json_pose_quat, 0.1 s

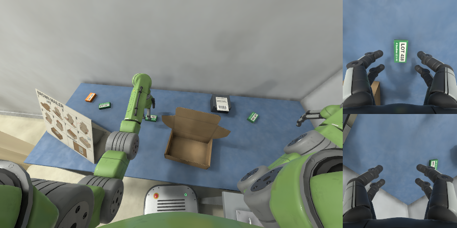R 356 -651 239, 1 0 -100, 80 60 1, 73, tips 18 -45 147, 18 44 146, -18 45 147, -18 -45 146. L 583 124 86, -1 0 -100, 98 -19 -1, 74, tips 18 45 147, 18 -45 146, -18 -45 146, -18 45 146. Base. Head -2 56. Camera 105 -5 768, 56 -2 -83, -3 -100 0
{"right": {"position": [0.356, -0.651, 0.239], "rotation": [0.004, 0.447, 0.895, 0.002], "gripper": 0.073, "thumb": [0.018, -0.045, 0.147], "index": [0.018, 0.044, 0.146], "middle": [-0.018, 0.045, 0.147], "ring": [-0.018, -0.045, 0.146]}, "left": {"position": [0.583, 0.124, 0.086], "rotation": [0.004, -0.772, -0.636, 0.001], "gripper": 0.074, "thumb": [0.018, 0.045, 0.147], "index": [0.018, -0.045, 0.146], "middle": [-0.018, -0.045, 0.146], "ring": [-0.018, 0.045, 0.146]}, "base": [0.000, 0.000, 0.000], "head": [-0.033, 0.978]}

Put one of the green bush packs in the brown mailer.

{"right": {"position": [0.356, -0.652, 0.239], "thumb": [0.018, -0.044, 0.147], "index": [0.018, 0.045, 0.146]}, "left": {"position": [0.583, 0.123, 0.075], "gripper": 0.069, "thumb": [0.018, 0.040, 0.147], "index": [0.018, -0.040, 0.146], "middle": [-0.018, -0.040, 0.146], "ring": [-0.018, 0.040, 0.146]}}
